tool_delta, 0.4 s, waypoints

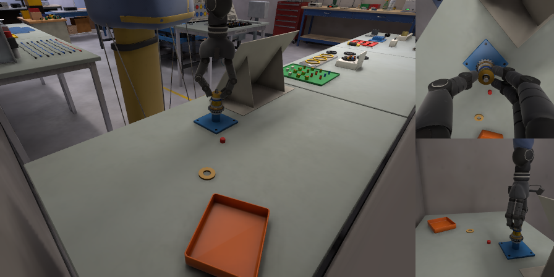R 30 301 749, 0 100 0, 100 0 -6, 26, tips 0 -24 176, 15 24 178, -15 24 178. Base. Camera 425, 0 55 83, 100 0 0

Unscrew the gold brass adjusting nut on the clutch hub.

R498501499500500410484t500512496i500490497m500490497 B500500500
